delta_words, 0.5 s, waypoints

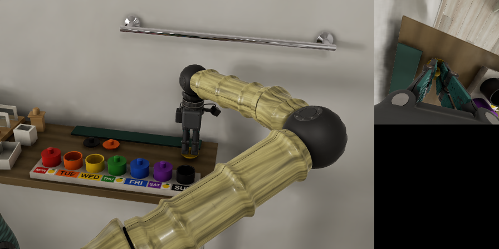R 43 679 1064, 0 100 0, -7 0 -100, 10. Camera 714, 2 49 87, 100 -5 0

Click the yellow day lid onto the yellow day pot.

R left 172 up 64 near 66 close 10
